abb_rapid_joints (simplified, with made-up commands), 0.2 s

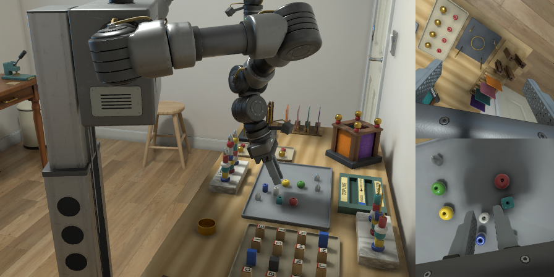R joints 98 -4 -127 118 -72 -25 51, 454 -97 63, 39 -14 -91, -34 -94 0, 24. L joints -32 135 40 116 -70 32 149, 447 381 333, 0 0 -100, 0 100 0, 110. Torso joints 747. Camera 200 -1146 592, 6 93 -36, 100 -6 0
T_ROB_R: MoveAbsJ [98.4,-3.6,-126.8,117.9,-71.8,-24.9,51.1], v10, fine, tool0;
T_ROB_R: g_MoveTo 23.7;
T_ROB_L: MoveAbsJ [-32.3,135.5,39.7,115.8,-70.0,31.9,149.2], v10, fine, tool0;
T_ROB_L: g_MoveTo 110.0;
Set_torso [746.8];

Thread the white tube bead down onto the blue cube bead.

T_ROB_R: MoveAbsJ [98.7,-5.2,-126.8,117.8,-71.7,-24.3,52.5], v60, fine, tool0;
T_ROB_L: MoveAbsJ [-31.9,135.6,39.8,115.5,-70.2,32.4,149.1], v20, fine, tool0;
Set_torso [743.2];
